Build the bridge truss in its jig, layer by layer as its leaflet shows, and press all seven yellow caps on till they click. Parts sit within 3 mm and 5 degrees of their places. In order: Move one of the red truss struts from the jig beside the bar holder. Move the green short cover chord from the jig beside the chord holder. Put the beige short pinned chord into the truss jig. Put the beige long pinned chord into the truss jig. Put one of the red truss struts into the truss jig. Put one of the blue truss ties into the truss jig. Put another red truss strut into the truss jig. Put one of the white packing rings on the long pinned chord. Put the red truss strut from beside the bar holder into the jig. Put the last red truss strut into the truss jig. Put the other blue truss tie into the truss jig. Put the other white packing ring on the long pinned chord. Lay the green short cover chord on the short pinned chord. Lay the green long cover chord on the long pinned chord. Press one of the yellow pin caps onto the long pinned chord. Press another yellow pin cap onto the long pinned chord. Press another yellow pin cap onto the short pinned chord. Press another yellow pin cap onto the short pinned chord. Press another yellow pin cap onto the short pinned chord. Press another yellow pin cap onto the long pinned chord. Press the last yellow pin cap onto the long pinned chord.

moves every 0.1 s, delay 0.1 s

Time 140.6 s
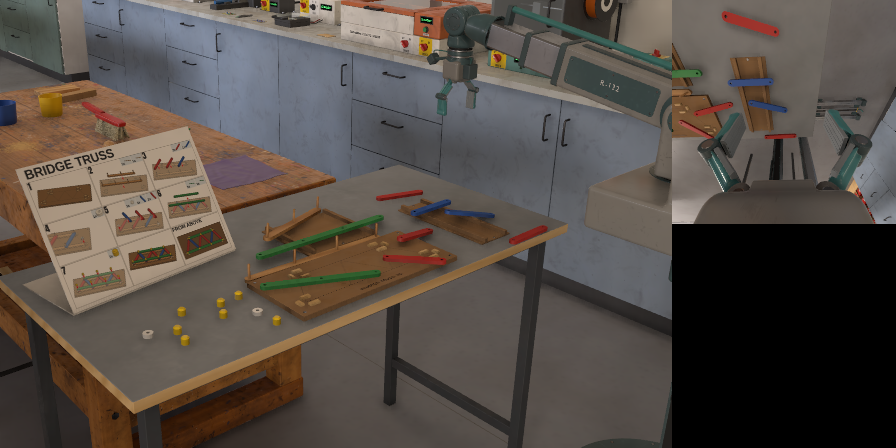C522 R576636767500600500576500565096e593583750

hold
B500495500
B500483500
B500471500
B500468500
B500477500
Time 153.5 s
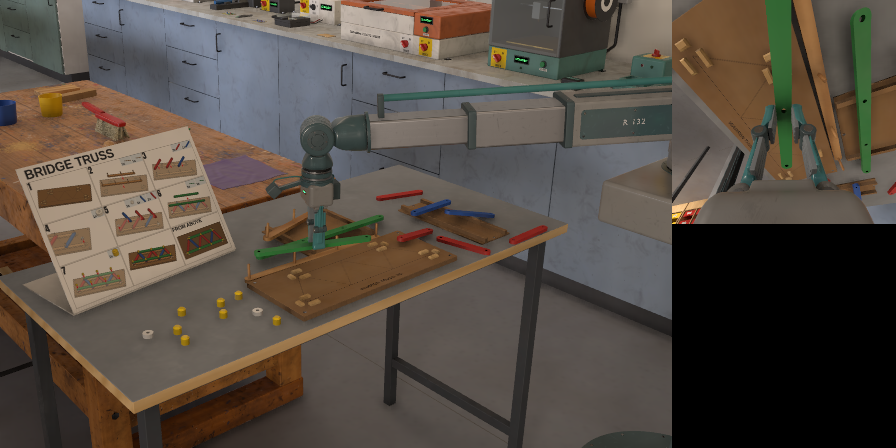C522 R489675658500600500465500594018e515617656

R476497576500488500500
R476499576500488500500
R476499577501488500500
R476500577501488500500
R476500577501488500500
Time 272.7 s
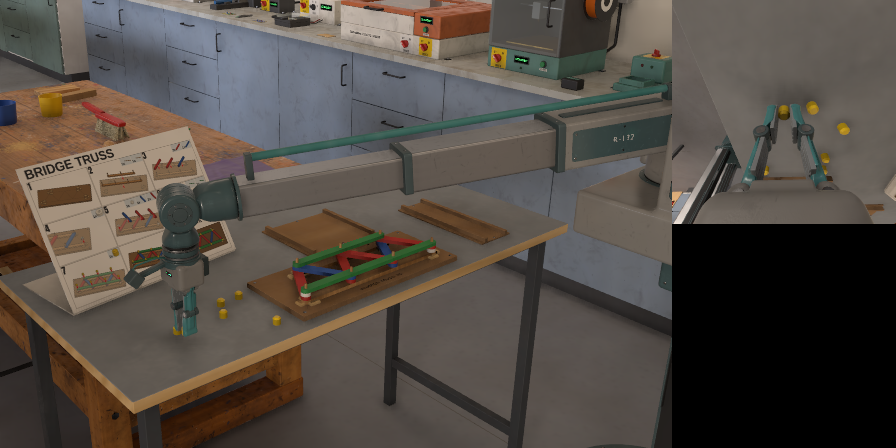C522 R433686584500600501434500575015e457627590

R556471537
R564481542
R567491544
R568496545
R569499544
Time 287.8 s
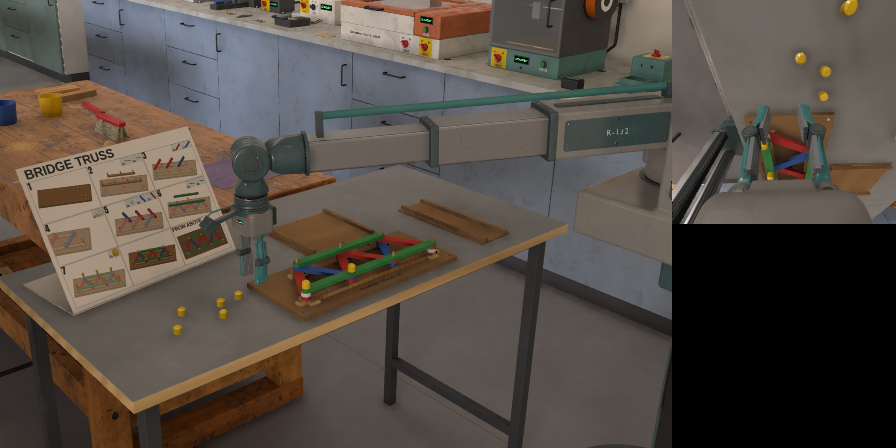C522 R458674610500600500435500576036e485616616

R427517460
R434522463
R443524468
R459523477
R473520486
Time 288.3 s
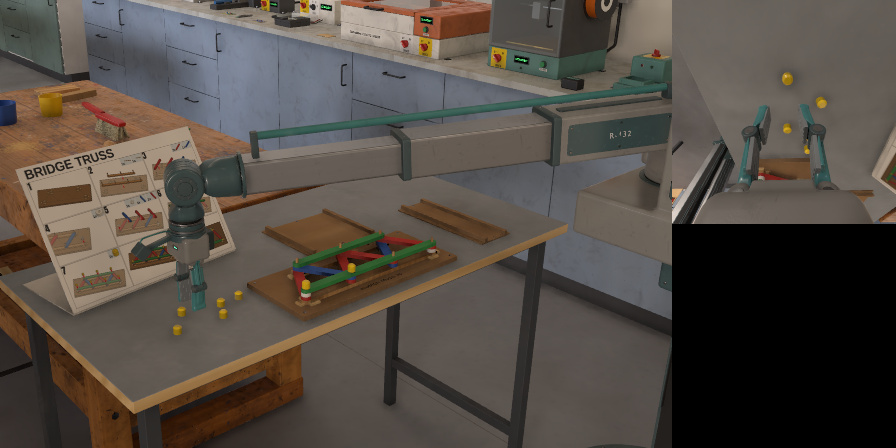C522 R431681595500600500435500576035e457622601

R486514492
R494509496
R498505498500499500500
hold
R500501500
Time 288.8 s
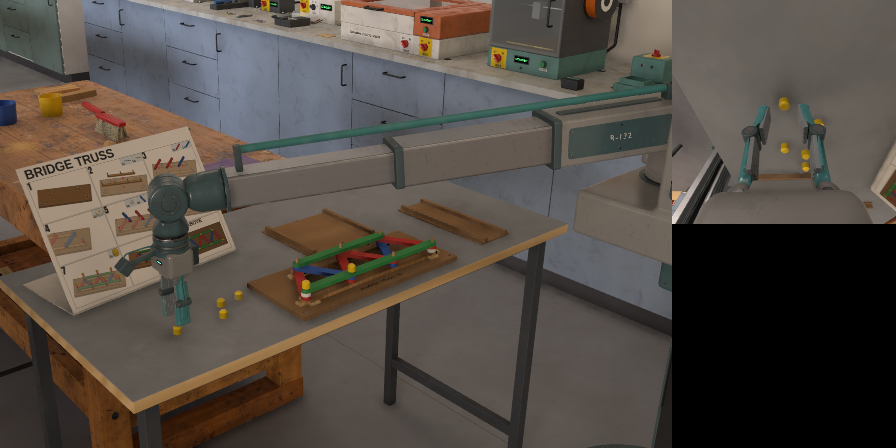C522 R426686592500600500435500576036e450627598

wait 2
R500504501
R500508501
R500513501
R500515500
R500513500
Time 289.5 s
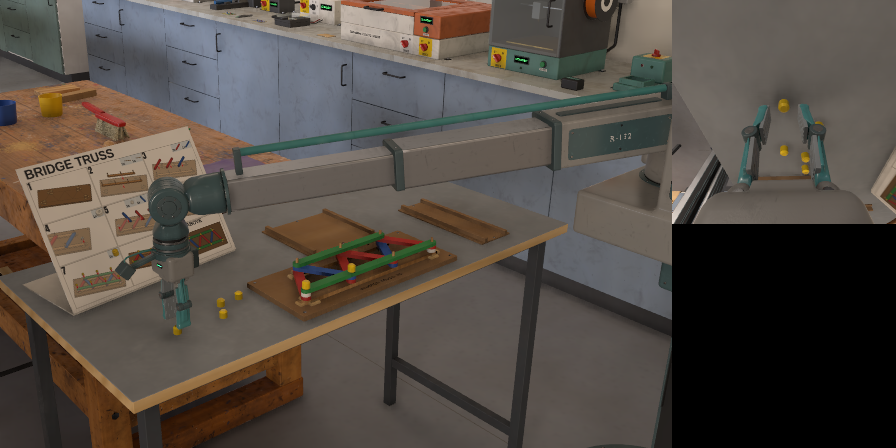C522 R426688593500600500434500576035e450629598

R500510500500500500464
hold
R500503500
hold
hold
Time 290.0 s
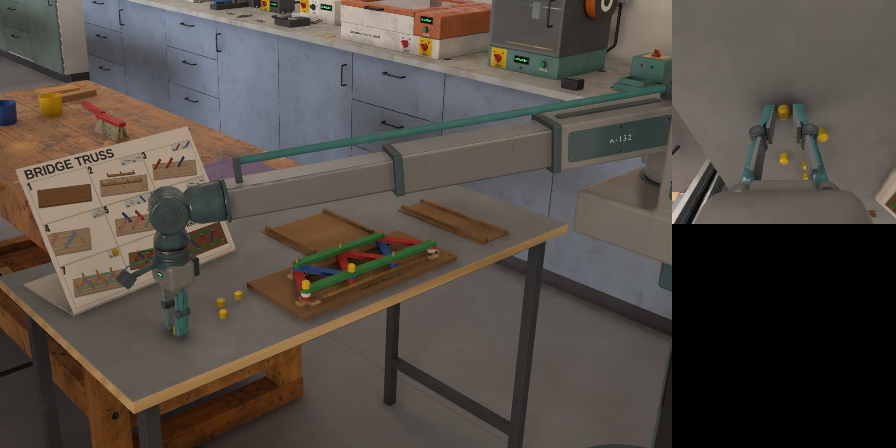C522 R426692593500600500434500576016e450632598

hold
hold
R500494500
R501487501
R504475504
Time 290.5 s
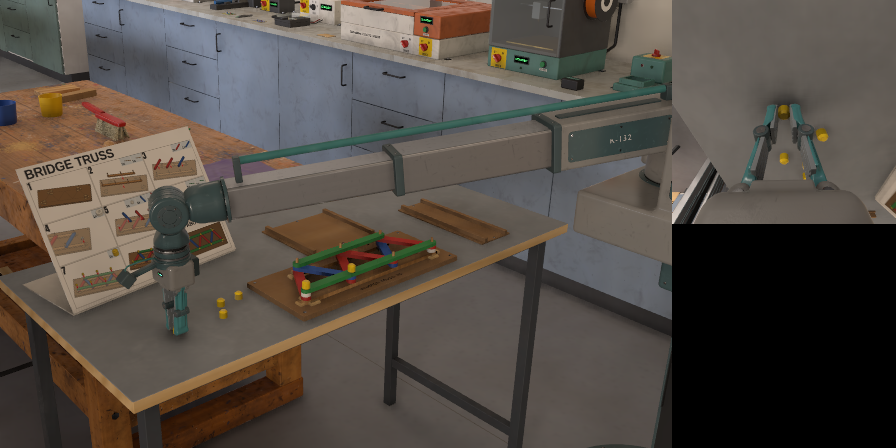C522 R426692593500600500434500576015e450632598

R510466510
R523462523
R536462537
R547470549
R553481555
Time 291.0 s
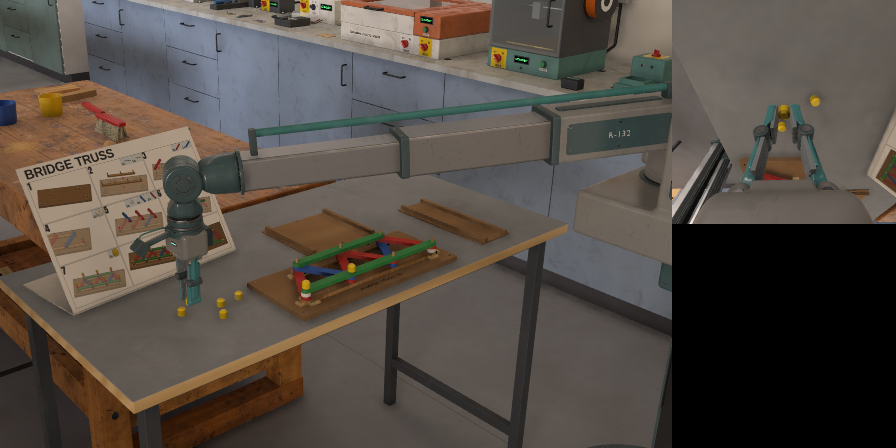C522 R434678600500600500434500576015e456621604

R555491557
R556496558500500500500
R557499558
R557500559
R557500558
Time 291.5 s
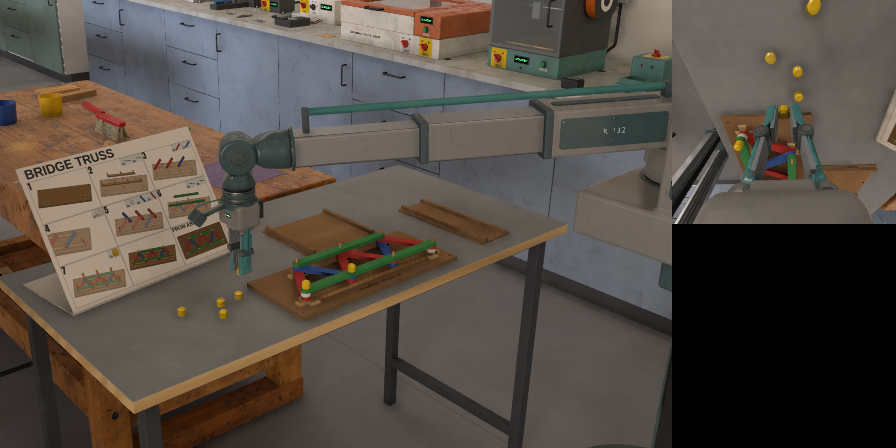C522 R456675623500600500434500576015e479616625

R556500558
R551500552
R544501544
R531503532
R520505521
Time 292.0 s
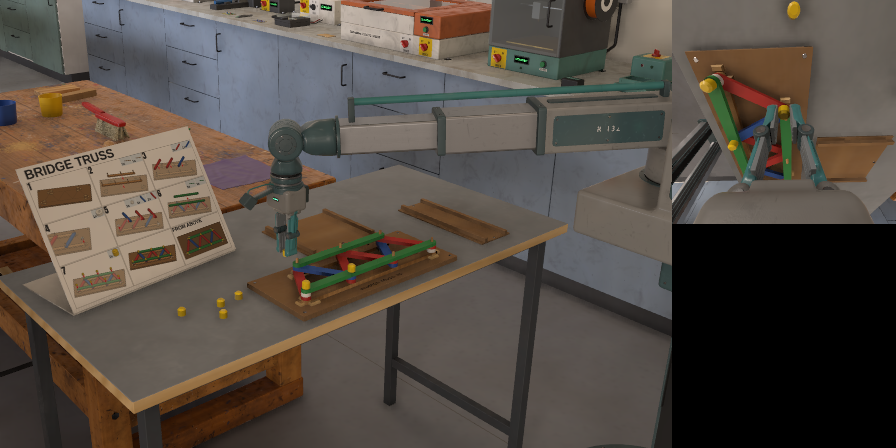C522 R476675644500600500434500576015e500616644

R510506512
R505506505
hold
R501503500
R500502500
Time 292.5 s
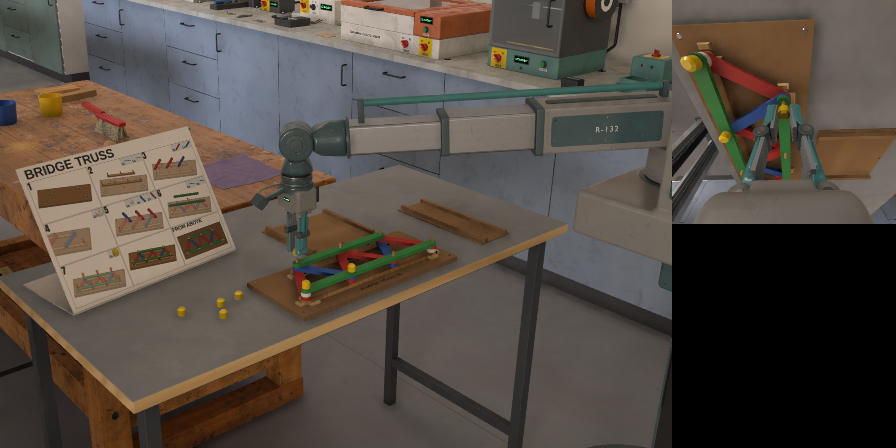C522 R480677648500600500434500576015e505618649

hold
hold
hold
R500502499
R500503499
R500504499
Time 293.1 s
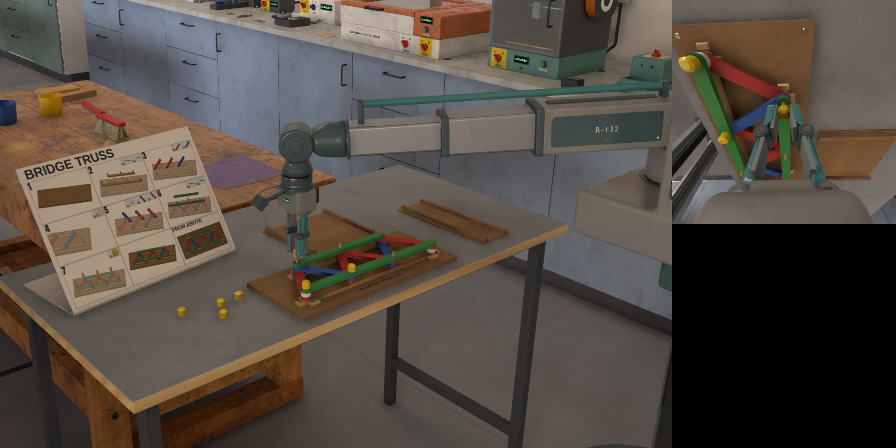C522 R480678648500600500434500576015e505619649

R500505499
R500506499
R500508500
R500508500
R500509500
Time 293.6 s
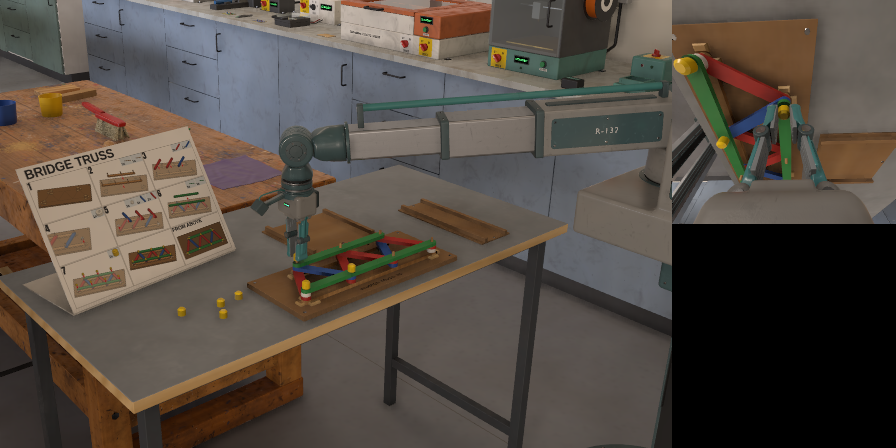C522 R480680648500600500434500576015e505621648

R500508500
R500507500
hold
R500507500
hold
hold
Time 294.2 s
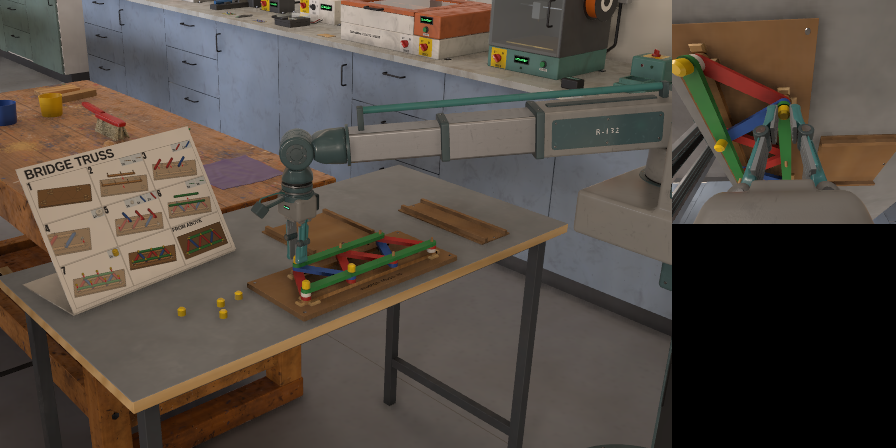C522 R480681648500600500434500576015e505622648

R500501500
R500497500
hold
hold
hold
hold
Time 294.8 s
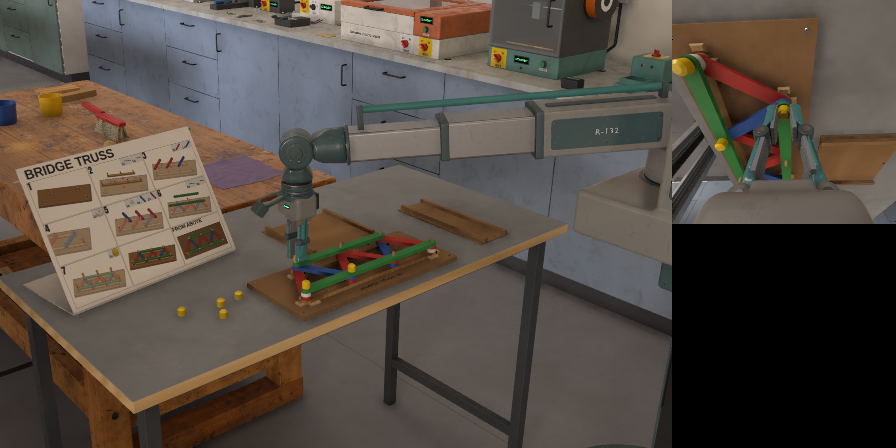C522 R480681648500600500434500576015e505621648

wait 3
R500499499
hold
hold
R499500499
R499502500500500500515
hold
hold
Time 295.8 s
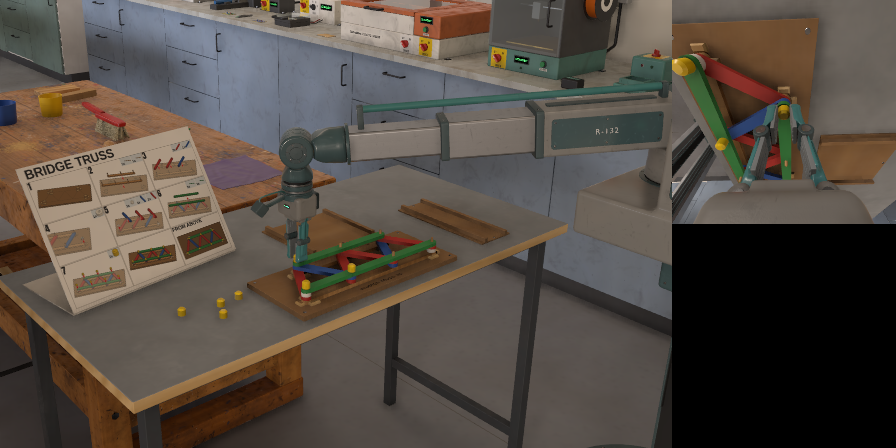C522 R480681648500600500434500576015e505621648

hold
hold
hold
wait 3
R500494500
R500488499
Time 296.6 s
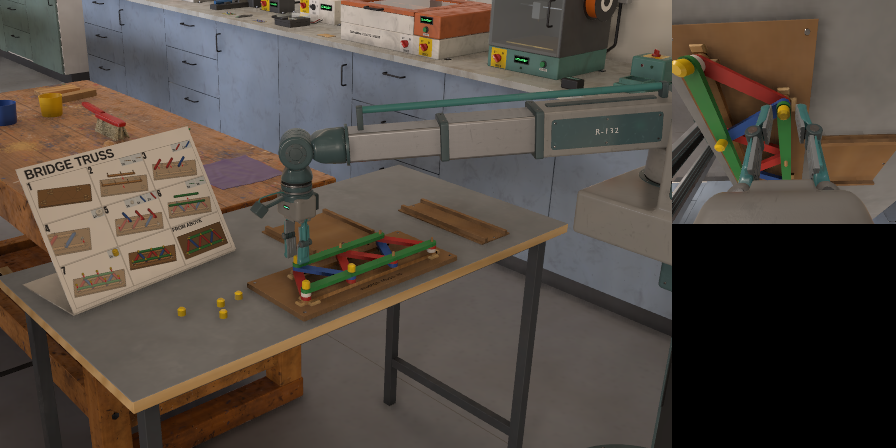C522 R480681648500600500434500576030e505622648

R496483496
R489482492500500500506
R475487483
R461495474
R449506465
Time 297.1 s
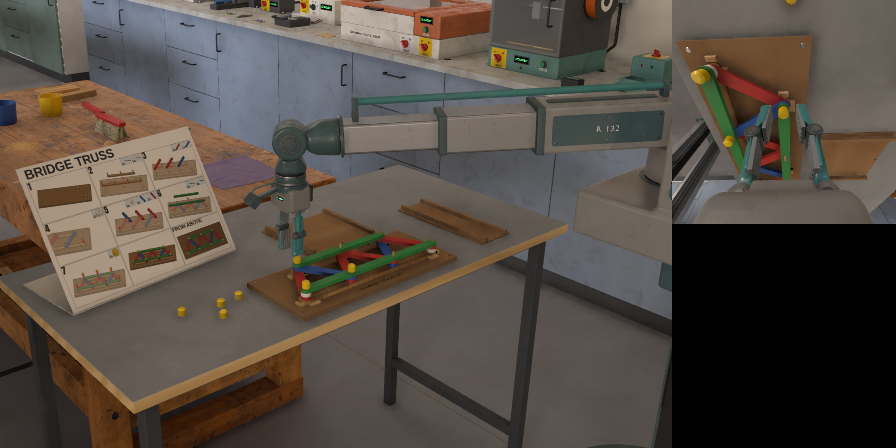C522 R476675645500600500434500576034e502617646

R444515461
R446522462
R453524468
R466523476
R478519484
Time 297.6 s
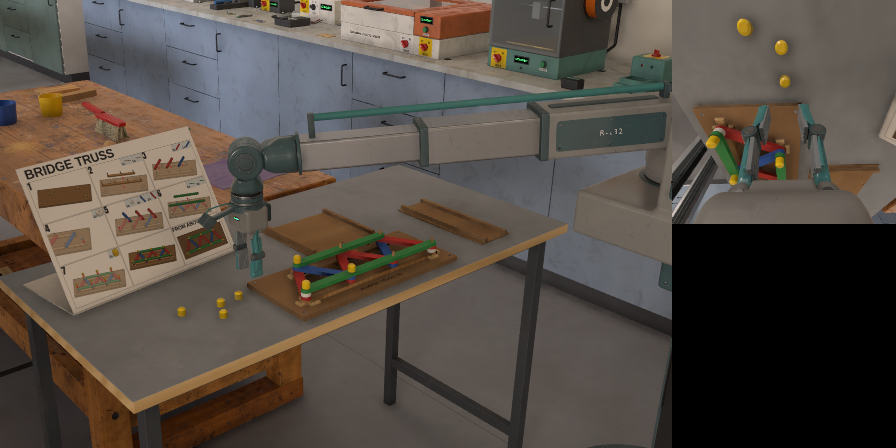C522 R455682631500600500434500576036e481622634

R489514492
R495509496
R498505499
hold
hold
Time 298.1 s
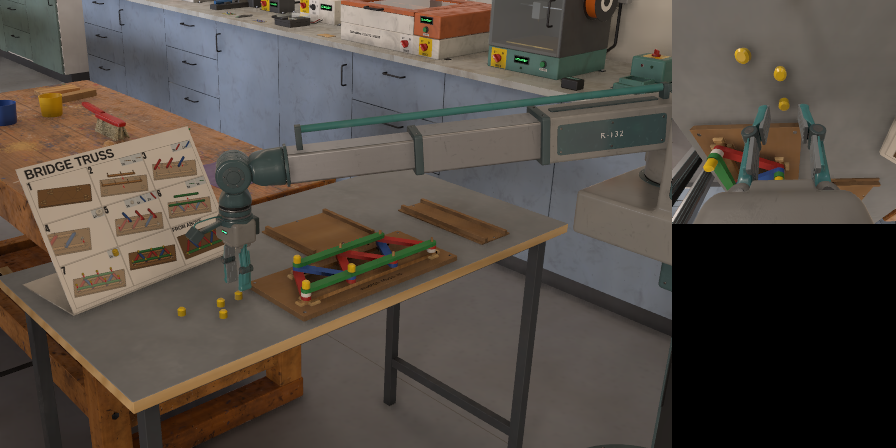C522 R451686628500600500434500576036e476627630

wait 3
R500504500
R501508500
R501513500
R501515500
R500513500
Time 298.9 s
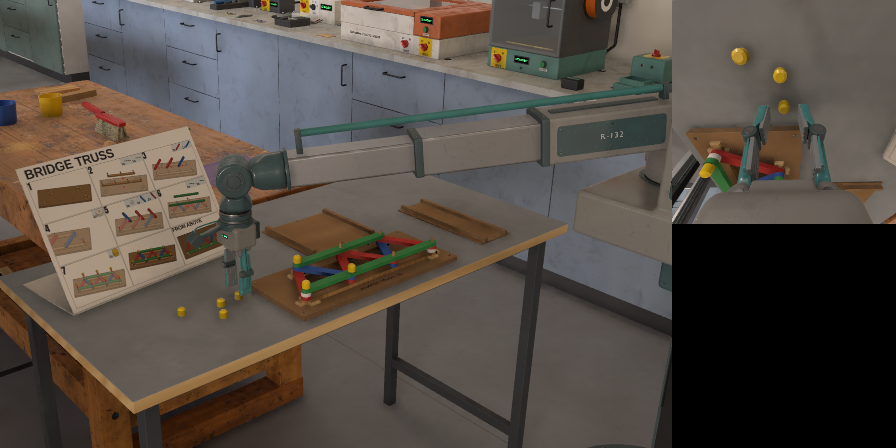C522 R451689628500600500434500576036e476629630

R500509500500501500464
R500506500
R500504500
hold
hold
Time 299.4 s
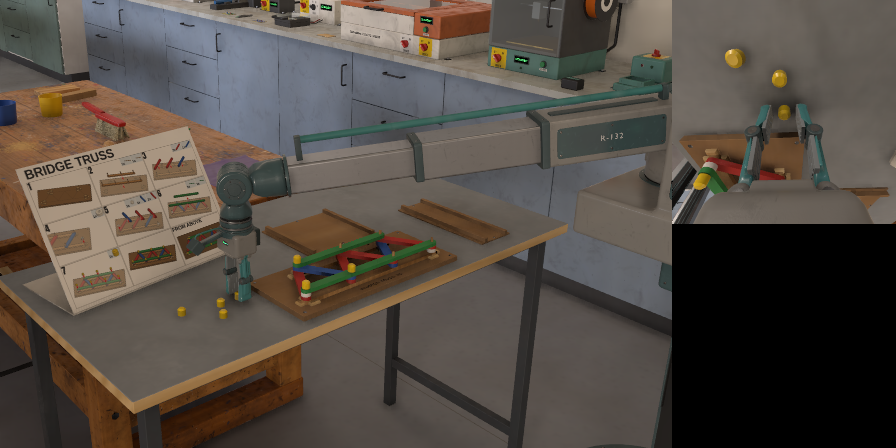C522 R451692628500600500435500576025e476632630

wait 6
R500501501
hold
hold
R500495500
R501487501
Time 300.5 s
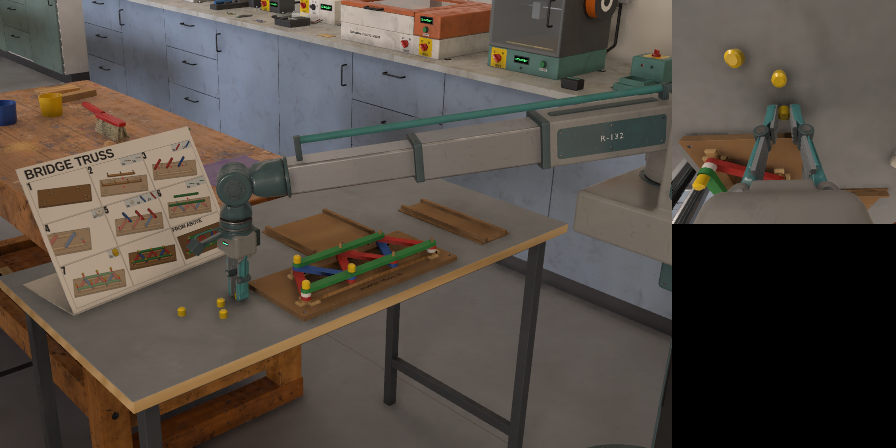C522 R451692628500600500435500576015e476632630

R505475504
R512465509
R527458521
R542458533
R555467544
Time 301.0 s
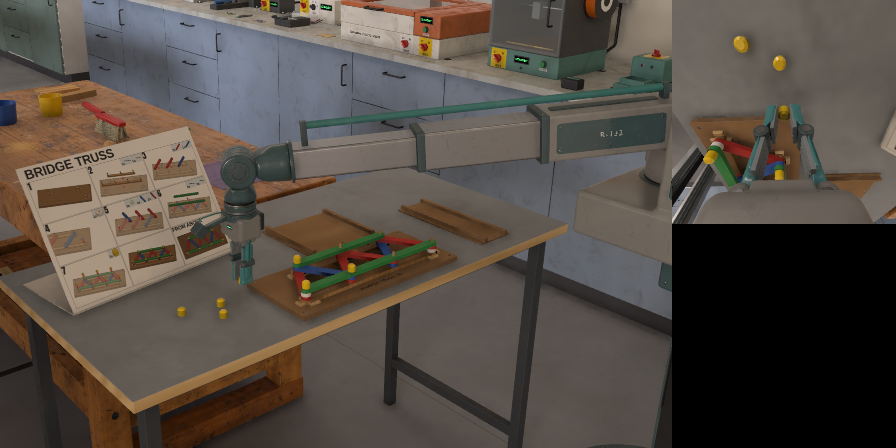C522 R454683631500600500435500576015e479624633

R562477549
R566489552
R567495552
R567498553
R567499553
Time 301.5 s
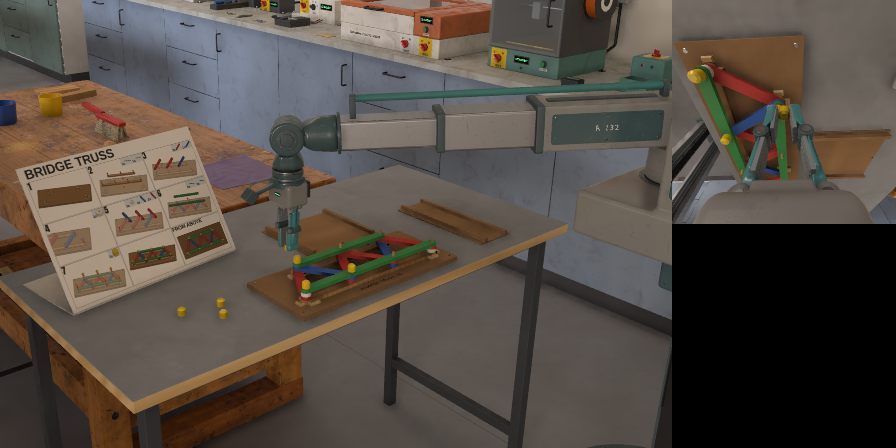C522 R478674650500600500435500576015e503615650

R567500553
R567500553
R568500553
R566501552
R561502547
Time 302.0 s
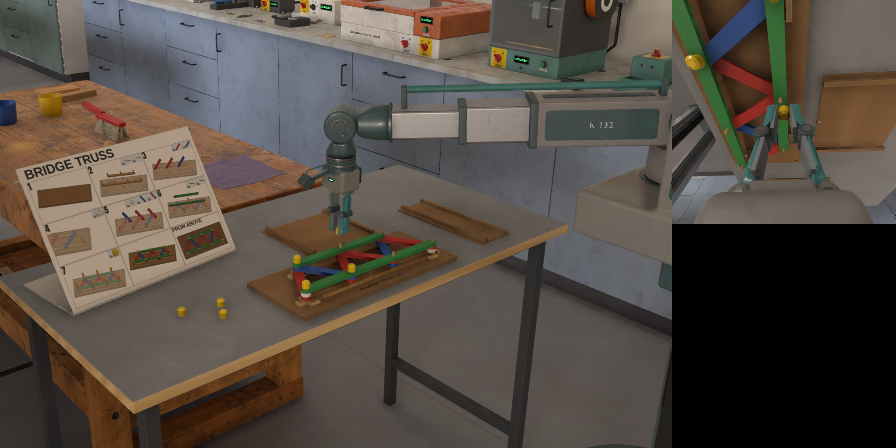C522 R505673671500600500435500576015e530615668

R552504540
R538507529
R524510519
R513510510
R505508505
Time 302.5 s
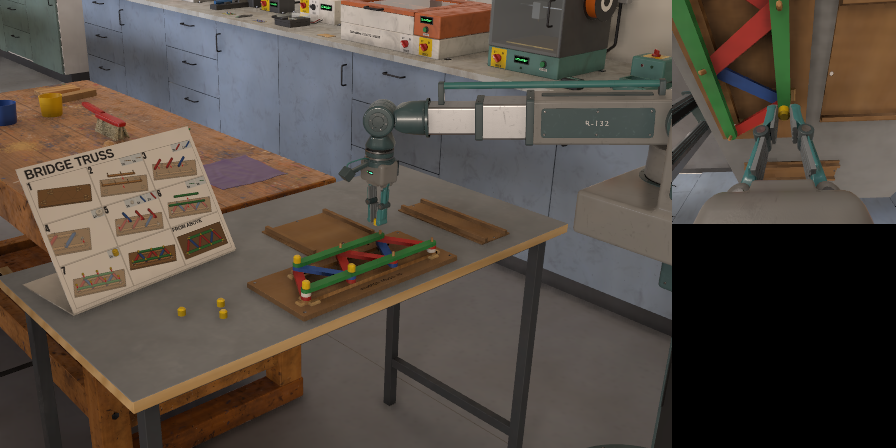C522 R524675686500600500435500576015e549617680

R502505502
R500503500
R500502500
hold
hold
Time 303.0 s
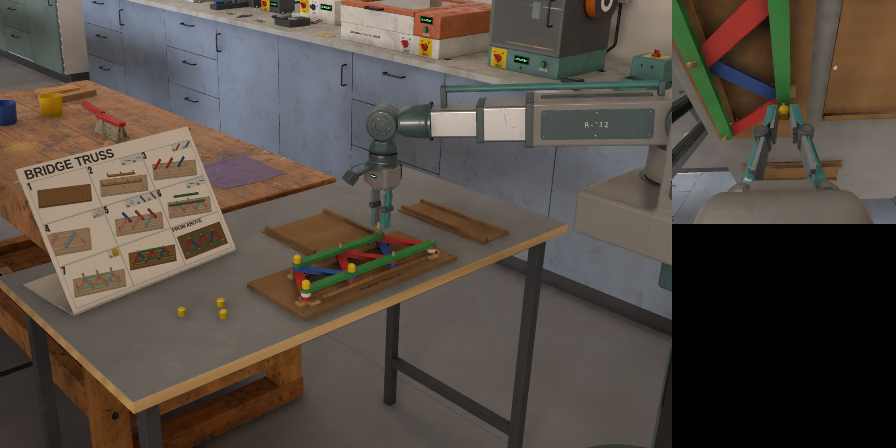C522 R526678687500600500435500576015e550618681

hold
R500501499
R500503499
R499504499
R499505499
R500506500
R500507500
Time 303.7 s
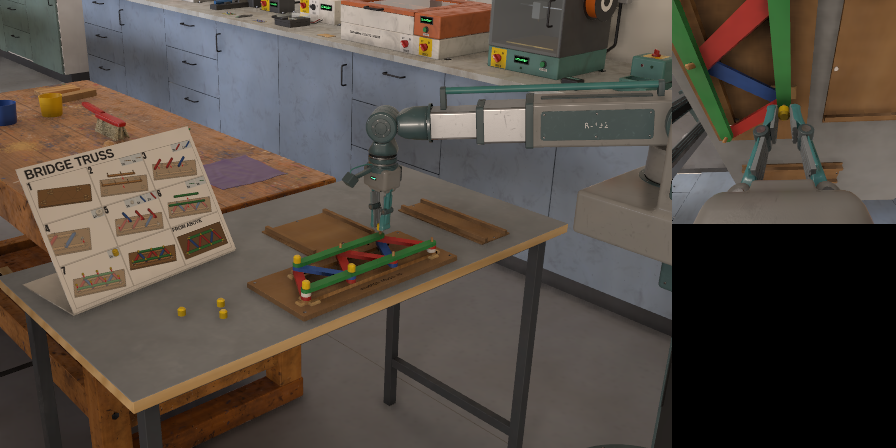C522 R526679687500600500435500576015e550619681

R500508500
R500508500
R500508500
R500507500
R500507500
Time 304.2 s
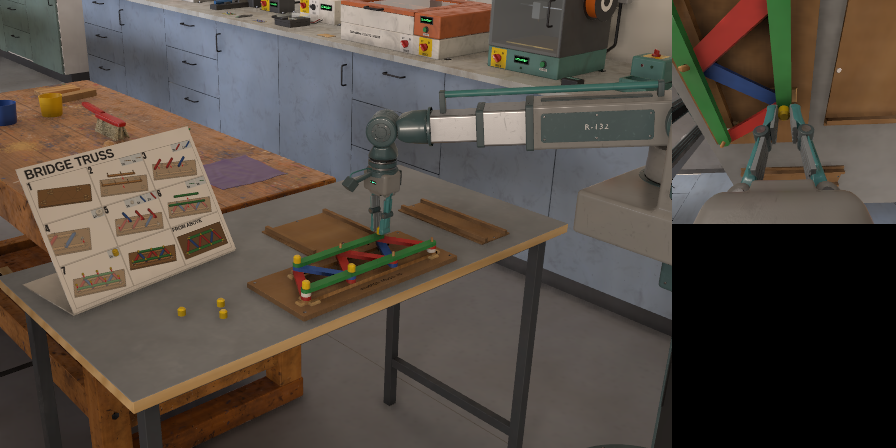C522 R526681687500600500435500576015e550621681

hold
hold
R500501500
R500497500
R500496500
R500497500
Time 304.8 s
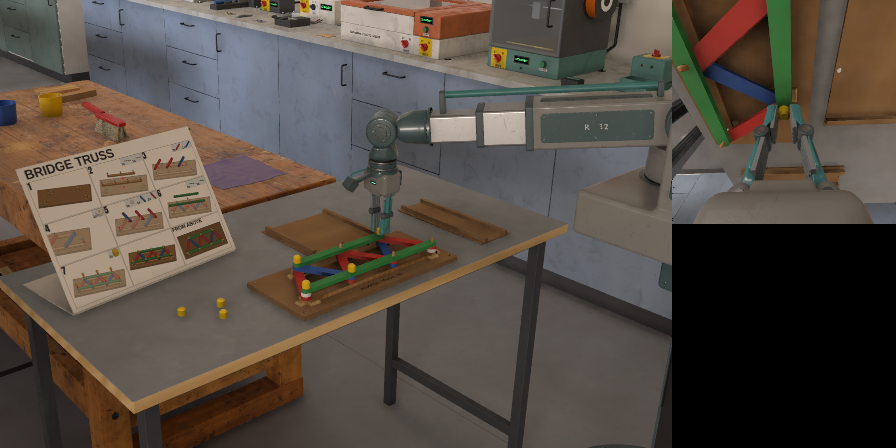C522 R526681687500600500435500576015e550621681

hold
hold
hold
R500501500
R500502500500500500515
hold
